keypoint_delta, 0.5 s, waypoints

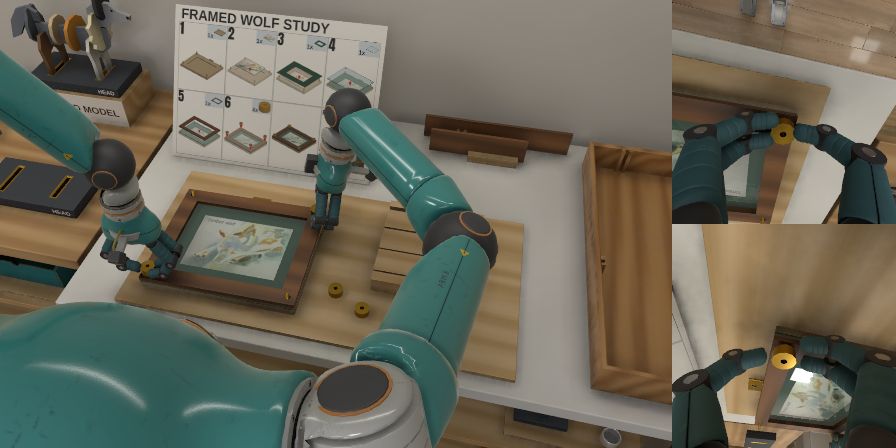R -43 796 780, -22 97 3, 5 4 -100, 32, tips 0 -25 130, 12 23 130, -12 24 131. L -329 794 646, -1 100 -1, -100 -1 9, 16, tips 0 18 130, 12 -13 130, -12 -17 131. Base. Camera 1636, -1 73 69, 100 2 0

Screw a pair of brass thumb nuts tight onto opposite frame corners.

R476496504535508480561503503t500507500i500497500m500495500 L501500500513499499484499502t500493496i500501500m500508496 B500500500
